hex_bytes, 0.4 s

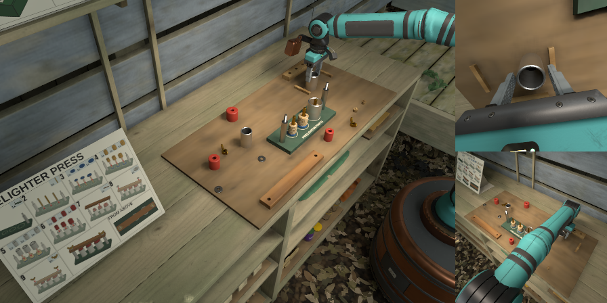R 363 886 1356, 0 100 0, -68 0 -74, 61. Camera 960, 0 70 71, 100 0 0

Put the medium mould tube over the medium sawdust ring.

7FC805804800800800A7B
